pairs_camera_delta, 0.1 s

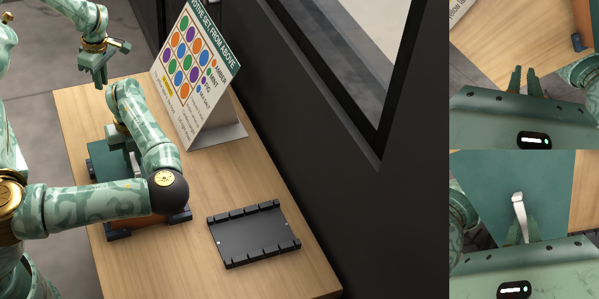R -227 29 1564, -2 70 71, 94 -22 25, 15. L -339 -184 1732, -2 70 71, -43 64 -64, 14. Base. Camera 1258, 2 -70 -71

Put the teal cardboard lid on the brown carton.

R: position x=+0 y=+2 z=+3 grip=-15 | L: position x=+0 y=+0 z=+0
